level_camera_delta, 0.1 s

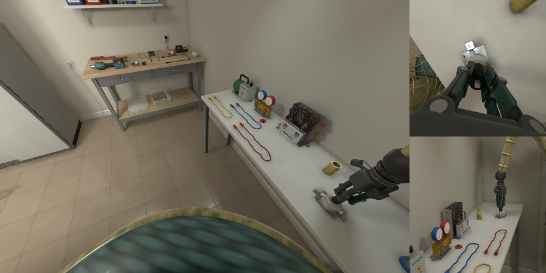R 558 553 207, 0 100 1, 97 0 -25, 26. Camera 1507, 0 72 69, 100 0 0

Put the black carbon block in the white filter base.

R500500500500500500521
